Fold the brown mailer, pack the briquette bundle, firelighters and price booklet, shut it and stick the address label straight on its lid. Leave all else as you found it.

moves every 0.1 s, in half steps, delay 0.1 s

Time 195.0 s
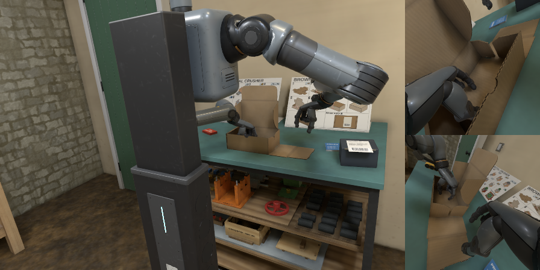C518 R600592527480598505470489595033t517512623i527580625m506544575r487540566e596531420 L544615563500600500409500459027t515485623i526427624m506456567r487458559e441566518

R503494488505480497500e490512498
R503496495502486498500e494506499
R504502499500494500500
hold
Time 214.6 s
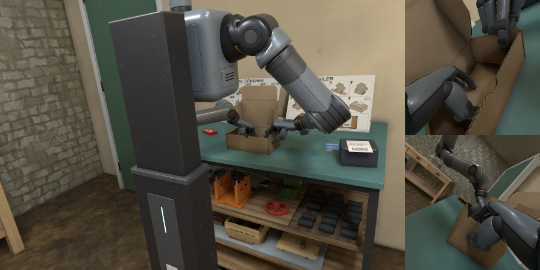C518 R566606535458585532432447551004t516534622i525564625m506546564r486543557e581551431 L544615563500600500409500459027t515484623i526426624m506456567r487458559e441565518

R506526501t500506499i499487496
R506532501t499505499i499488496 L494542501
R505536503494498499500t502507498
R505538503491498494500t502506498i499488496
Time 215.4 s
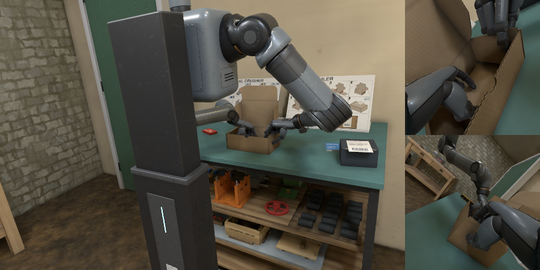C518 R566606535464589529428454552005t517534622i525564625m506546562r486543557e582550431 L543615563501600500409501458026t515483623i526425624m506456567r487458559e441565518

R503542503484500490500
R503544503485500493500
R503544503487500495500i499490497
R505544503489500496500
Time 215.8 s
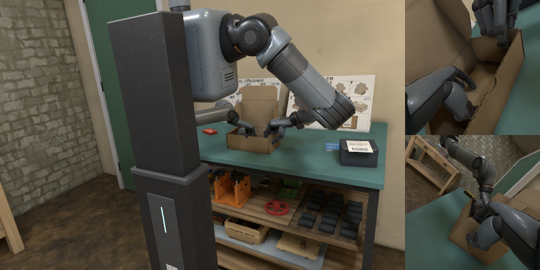C518 R566606535471593524425462554003t517534622i525562624m506546561r486543557e584549431 L543615563500600500409501458026t515483623i526425624m506456567r487458559e441565518

hold
R506542501
Ri500497499
hold
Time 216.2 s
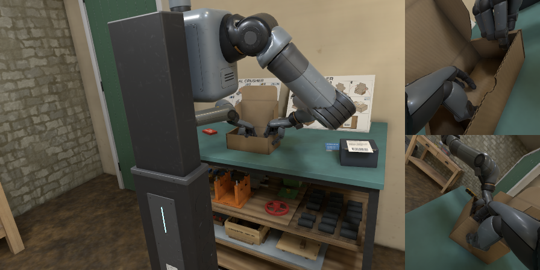C518 R566607535473594523424465555001t517535622i524557623m506547563r486543557e585549431 L543615563500600500409500458026t515483623i526426624m506456567r487458559e441565518

hold
hold
R506538501
R506530501496500501500t500502500i500498500m500499501 Lt502494500i500503500m500500501r500500501
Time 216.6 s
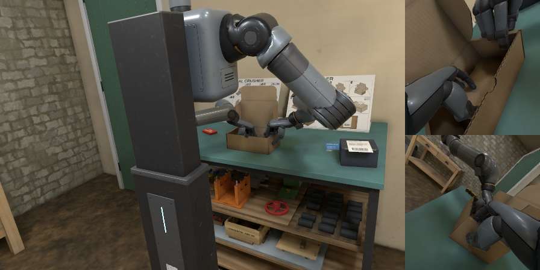C518 R566607535473594523424465555001t517535622i524558623m506547563r486543557e585549431 L543615563500600500409500458026t515483623i526426624m506456567r487458559e441565518

R504518499498500500500t500501500i500501500m500500501 Lt502497500i500501500m500500504r500501503
R504510499t500499500 Lt501500500i500498500m500500506r500501505
R502504498t500498500i500501500 Lt501501500i500496501m500500506r500501506
R502502500t500497500i500502500 Lt502500500m500500505r500501505
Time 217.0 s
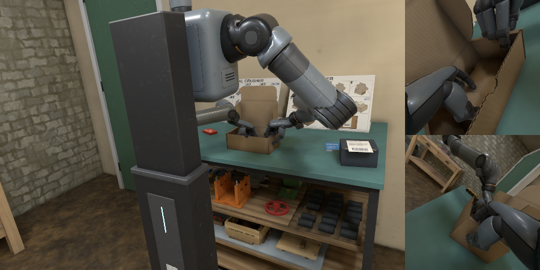C518 R566607535474594523424465554003t517534622i525560623m506547564r486543557e585548430 L544616563500600500409500458027t515485623i526427624m506456571r487459563e441566518

R503500503500500502500t500496500i500502500 Lt502499501i500494502
R502480502493500494500t500489501i501511501m500498504r500498504 Li501492502
R496450501481504482500t500488501i501513501m500498507r500497506 Lt503499501
R504436489476510477500t500489501m500500506r500498507 Lt503499501i501491501
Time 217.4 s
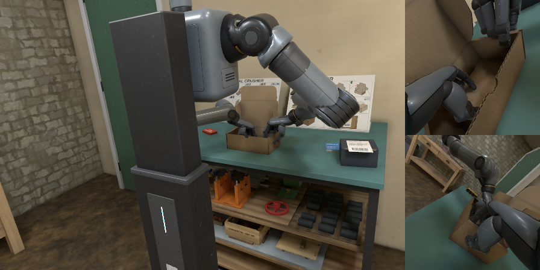C518 R566604534477595519423470556013t517527623i525567624m506546566r487542559e586547430 L544615563501600500409501459027t515485623i526427624m506456575r487460567e441565518

R529442467478514479500m500500505r500499505 Li501490501
R556456451483520484500m500499504r500500504 L492528498i501489501
R576468443488524489500i500501500m500498504 L493500496t503500501i501489501
R584474451491532494500 L498468491500494502500t504502501i501489501
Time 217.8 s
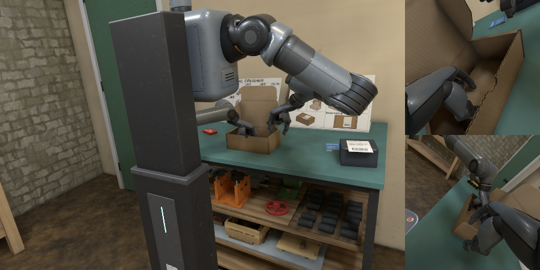C518 R574591525493600507428490568024t517518623i526574625m506544573r487540566e592538422 L543615563500600499409500459027t517483624i526424625m506456575r487460567e441565518

R587472467495542497500 L505432485502484500500t500501500i500494501e499498494
R583470483497550497500 L506408473502466500500i500504500e503498497
R583472493498556498500 L504394462502448498500t498500499i499507499e511498506
R566480500500544500500 L505414466502452498500e514498513
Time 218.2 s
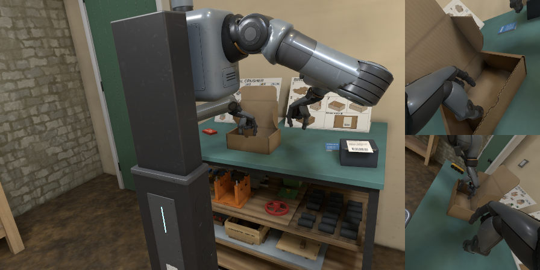C518 R593585519498600504454495589025t517518623i526575625m506544574r487540566e593529411 L544600558500600500418499443032t518485624i527418626m506456575r487460567e440566517

R535492501500522500500 L504458482500474500500i500503500e510496512
hold
L500502502500500500500i500501500
hold
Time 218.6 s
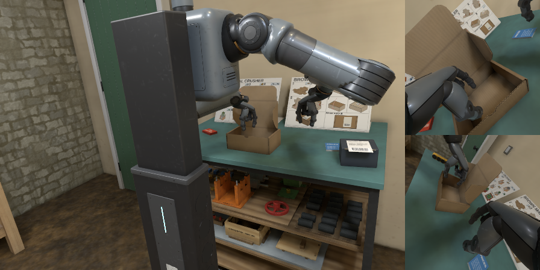C518 R600583519498600504468495595025t517518623i526575625m506544574r487540566e592528408 L545592555500600500429500430029t517485623i526422625m506456575r487460567e442565519

hold
hold
hold
R498500498 L502504500
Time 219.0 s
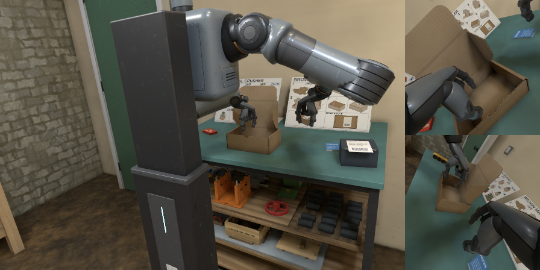C518 R599583519498600504468495595025t517518623i526575625m506544574r487540566e592528408 L544592555500600500428500430029t517485623i526423625m506456575r487460567e442565519

R497500495 L502504498
hold
hold
R500500500
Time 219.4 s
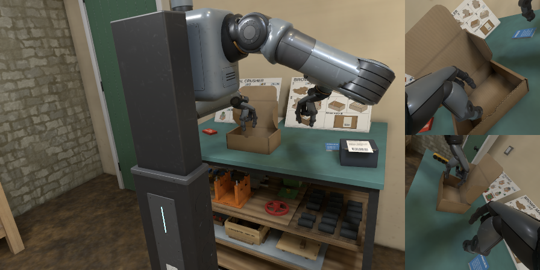C518 R599583518498600504468495595025t517518623i526575625m506544574r487540566e592528408 L545592555500600500428500430029t517485623i526423625m506456575r487460567e442565519

hold
Rt500499501i500502501m500500501
Rt500492502i501509502m500501512r500499505
Rt500482501i502517501m500511531r500502526
Rt500475499i502525499m500539546r498529550
Rt500477497i502522497m500560536r496556548
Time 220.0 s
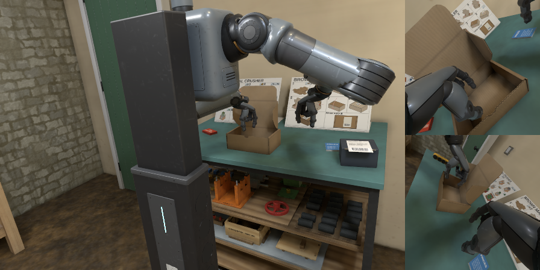C518 R599583518498600504468495595038t517510625i527584626m506544589r487539575e592528408 L545592555500600500428500430029t517485623i526423625m506456575r487460567e442565519

Rm500552517r495556528
Rr497536506
Rm500510499r498519498
Rr499511498
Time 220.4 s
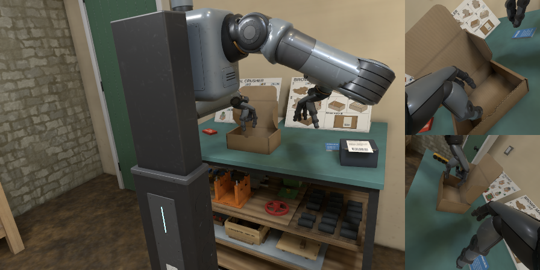C518 R599583518498600504468495595096t517488622i529604624m506604625r483596623e592528408 L545592555500600500428500430029t517485623i526423625m506456575r487460567e442565519

Lt500501500i500498500
Lt500507501i501491501m500499511r500501505
Lt500517501i502481501m500488532r500497526
Lt500523500i502479500m500460546r498471550
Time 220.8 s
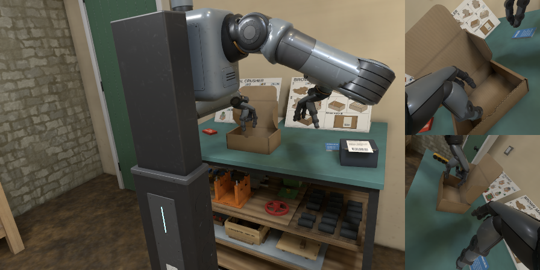C518 R599583518498600504468495595096t516487622i529605624m506607624r482607621e592528408 L545592555500600500428500430032t517486624i527420625m506456578r487460568e442565519

Lt500519498i502481497m500441536r496443548
Lt500513497m500449516r495443527
Lm500476502r496459504
Lt500503499m500490499r498482498
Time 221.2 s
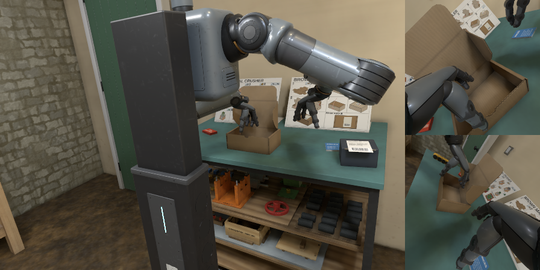C518 R599583518498600504468495595096t516487622i529605624m506607624r482607621e592528408 L545592555500600500428500430093t517510623i529398625m506403625r484412623e442565519

Lr499491498
Lm500497500
hold
hold
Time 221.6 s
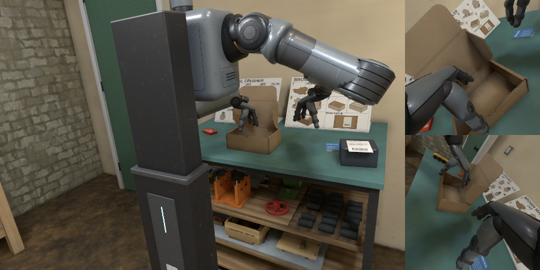C518 R599583518498600504468495595096t516487622i529605624m506607624r482607621e592528408 L545592555500600500428500430096t517513622i529397625m506393624r482393621e442565519

hold
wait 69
L499494494500488502500t500491502i500503500m500506500r500505500e509500504
L497490485497482503500i500503500m500510500
L478490481494508507500i500503500m500505500r500505500
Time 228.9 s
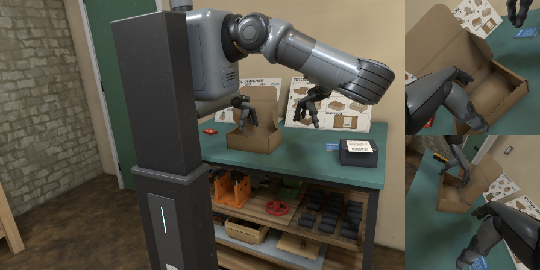C518 R599583518498600504468495595096t516487622i529605624m506607624r482607621e592528408 L545591554499600500432499426094t517509623i528400625m506396625r482396621e443565519

L453492482492542510500i500500499m500505500r500505500
L437494489492558510500i500499498r500505500e428484538
L429494497492562509500t500499500
L426496513494562509500i500498498
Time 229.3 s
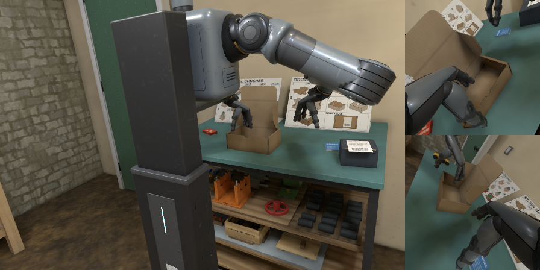C518 R599583518498600504468495595096t516487622i529605624m506607624r482607621e592528408 L534590550492600496414491450084t517504624i528404626m506403624r483402621e435564523

L423498526496564509500t500498500i500496499m500501500
L419498534498564510500t499500500i500501500
L416496539498562510500t500501500i500502500
L413496545498560508500t500501500i500502500
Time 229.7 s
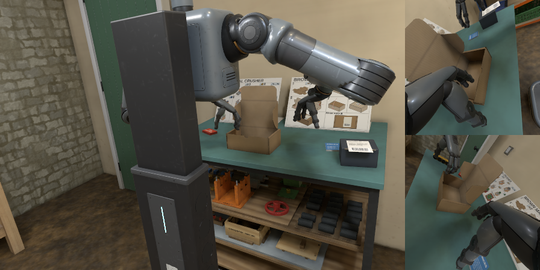C518 R599583518498600504468495595096t516487622i529605624m506607624r482607621e592528408 L517589555484599500401484494083t517503624i528403625m506404624r483403621e418556533

L411496551497556505500
L407492560496544499500
L403490571495534495500e442450504
L399490581493526492500e449456497
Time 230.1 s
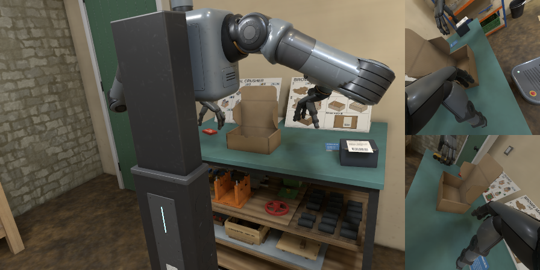C518 R599583518498600504468495595096t516487622i529605624m506607624r482607621e592528408 L498588567483599505406483530083t517503624i528404625m506404624r483403621e405543540

L398488585494524491500e457458499
L398488585494522489500e467462501
L398488583494522489500e480470506
L401488581494522491500m500499500
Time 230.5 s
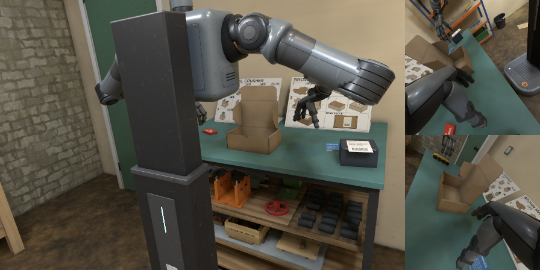C518 R599583518498600504468495595096t516487622i529605624m506607624r482607621e592528408 L476585585492600503412492547083t517503624i528404625m506404624r483403621e395534540

L406494578494522491500
L425514562495518493500
L448536542497512495500
L475562521
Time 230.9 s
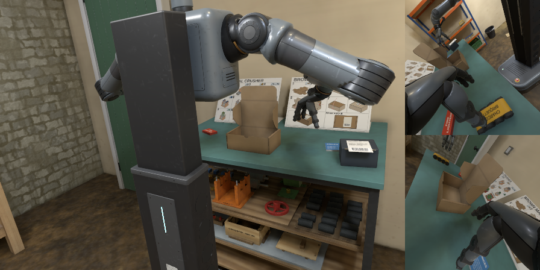C518 R599583518498600504468495595096t516487622i529605624m506607624r482607621e592528408 L458586600500600500420500559084t517503624i528404625m506403624r483403621e395530543

L492572507
L500550498
hold
hold
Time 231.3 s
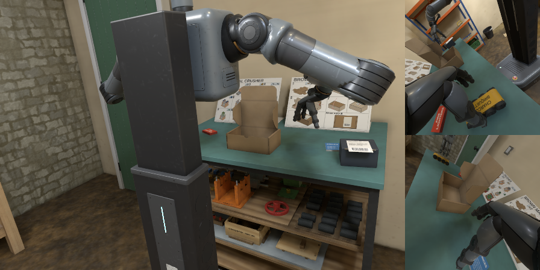C518 R599583518498600504468495595096t516487622i529605624m506607624r482607621e592528408 L456598602500600499420501560084t517503624i528404625m506403624r483403621e399534544

L500500500
L500504500
L501526504
L500550510
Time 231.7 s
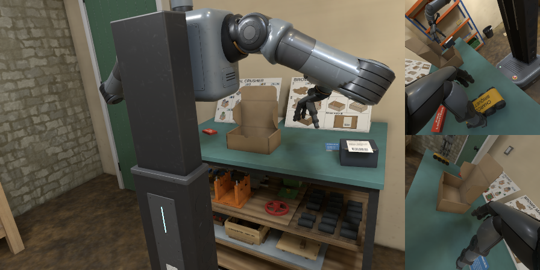C518 R599583518498600504468495595096t516487622i529605624m506607624r482607621e592528408 L456599602500600500420500560084t517503624i528404625m506403624r483403621e399534544

L498554508500498500500
L500548502
L500542498
L500538498
